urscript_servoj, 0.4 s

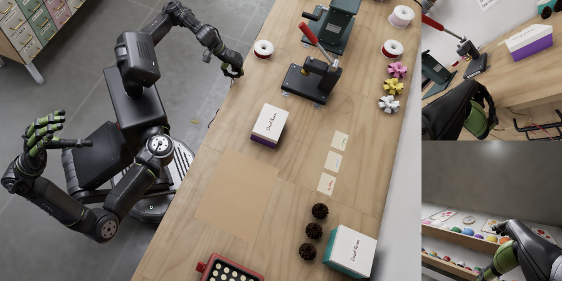R joints 84 139 34 88 118 -66 17, -138 -316 1427, 97 -16 19, -17 11 98, 96, tips 15 -12 123, 21 106 124, 4 106 125, -13 107 122, -28 104 102. L joints 86 40 -65 122 69 -76 53, 436 38 923, 6 -19 -98, -85 50 -15, 0, tips 18 -37 106, 20 -50 107, 7 -45 65, -10 -43 57, -22 -41 52. Torso joints 238. Camera -4 -720 2062, 19 40 -90, 93 -35 4
servoj([1.4689, 2.4340, 0.6004, 1.5408, 2.0528, -1.1545, 0.3040]) # right
rq_move(0) # right
set_thumb([0.015, -0.012, 0.123]) # right
set_index([0.021, 0.106, 0.124]) # right
set_middle([0.004, 0.106, 0.125]) # right
set_ring([-0.013, 0.107, 0.122]) # right
set_little([-0.028, 0.104, 0.102]) # right
servoj([1.5026, 0.6990, -1.1266, 2.1350, 1.2017, -1.3351, 0.9273]) # left
rq_move(255) # left
set_thumb([0.018, -0.037, 0.106]) # left
set_index([0.020, -0.050, 0.107]) # left
set_middle([0.007, -0.045, 0.065]) # left
set_ring([-0.010, -0.043, 0.057]) # left
set_little([-0.022, -0.041, 0.052]) # left
set_torso([0.238])

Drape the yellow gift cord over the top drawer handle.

set_thumb([0.018, -0.041, 0.104]) # left
set_index([0.020, -0.047, 0.105]) # left
set_middle([0.007, -0.044, 0.065]) # left
set_ring([-0.010, -0.042, 0.057]) # left
set_little([-0.021, -0.041, 0.052]) # left
